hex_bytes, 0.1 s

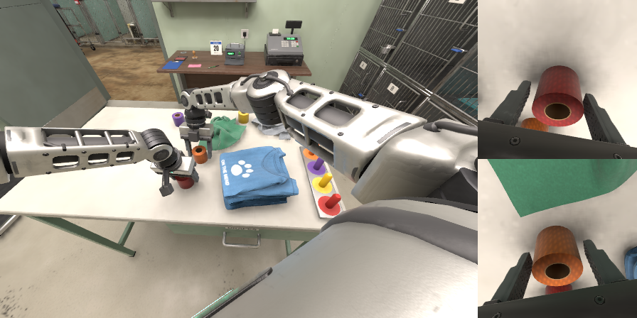R -152 456 426, -3 97 -25, 99 0 -11, 68. L -186 456 316, 3 97 24, -99 0 11, 69. Base. Head -29 49. Camera 1325, 0 75 66, 100 0 0

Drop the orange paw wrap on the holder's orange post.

800800800800800800671800800800800800800649800800800800800
